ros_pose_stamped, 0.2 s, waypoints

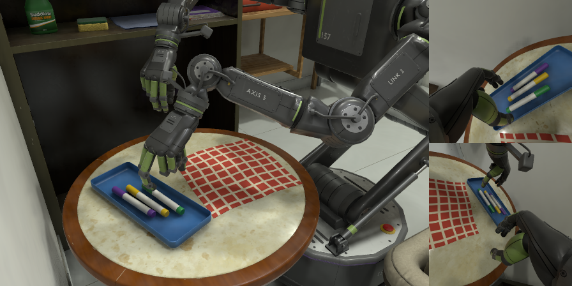R 543 -140 715, 0 -1 -100, 71 70 -1, 34, tips 15 23 124, 24 71 125, 6 71 125, -10 40 66, -21 39 59. L 638 87 663, 0 1 -100, -96 -29 0, 68, tips 15 -5 125, 24 -88 125, 6 -88 125, -10 -40 67, -21 -39 60. Base. Camera 831 655 1087, -41 -76 -51, -88 48 -1
right_pose: {position: {x: 0.5431, y: -0.1403, z: 0.7151}, orientation: {x: 0.387, y: 0.922, z: -0.003, w: 0.000}}
right_gripper: {position: 0.0338}
right_thumb: {thumb_x: 0.0150, thumb_y: 0.0225, thumb_z: 0.1243}
right_index: {index_x: 0.0238, index_y: 0.0714, index_z: 0.1254}
right_middle: {middle_x: 0.0061, middle_y: 0.0713, middle_z: 0.1253}
right_ring: {ring_x: -0.0100, ring_y: 0.0404, ring_z: 0.0664}
right_little: {little_x: -0.0210, little_y: 0.0388, little_z: 0.0593}
left_pose: {position: {x: 0.6385, y: 0.0869, z: 0.6628}, orientation: {x: -0.804, y: 0.595, z: 0.002, w: 0.001}}
left_gripper: {position: 0.0680}
left_thumb: {thumb_x: 0.0149, thumb_y: -0.0053, thumb_z: 0.1245}
left_index: {index_x: 0.0239, index_y: -0.0883, index_z: 0.1254}
left_middle: {middle_x: 0.0062, middle_y: -0.0884, middle_z: 0.1253}
left_ring: {ring_x: -0.0097, ring_y: -0.0401, ring_z: 0.0665}
left_little: {little_x: -0.0215, little_y: -0.0390, little_z: 0.0600}
base: {forward: 0.0000, left: 0.0000, turn_left: 0.000}

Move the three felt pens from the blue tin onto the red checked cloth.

right_pose: {position: {x: 0.5430, y: -0.1403, z: 0.7152}, orientation: {x: 0.390, y: 0.921, z: -0.003, w: 0.002}}
right_gripper: {position: 0.0335}
right_thumb: {thumb_x: 0.0151, thumb_y: 0.0218, thumb_z: 0.1245}
right_index: {index_x: 0.0239, index_y: 0.0707, index_z: 0.1256}
right_middle: {middle_x: 0.0060, middle_y: 0.0709, middle_z: 0.1254}
right_ring: {ring_x: -0.0102, ring_y: 0.0397, ring_z: 0.0663}
right_little: {little_x: -0.0207, little_y: 0.0388, little_z: 0.0592}
left_pose: {position: {x: 0.6500, y: 0.0742, z: 0.6475}, orientation: {x: -0.796, y: 0.605, z: 0.000, w: 0.004}}
left_gripper: {position: 0.0683}
left_thumb: {thumb_x: 0.0150, thumb_y: -0.0050, thumb_z: 0.1245}
left_index: {index_x: 0.0239, index_y: -0.0876, index_z: 0.1254}
left_middle: {middle_x: 0.0061, middle_y: -0.0886, middle_z: 0.1254}
left_ring: {ring_x: -0.0098, ring_y: -0.0400, ring_z: 0.0655}
left_little: {little_x: -0.0213, little_y: -0.0390, little_z: 0.0601}
base: {forward: 0.0002, left: -0.0005, turn_left: 0.000}
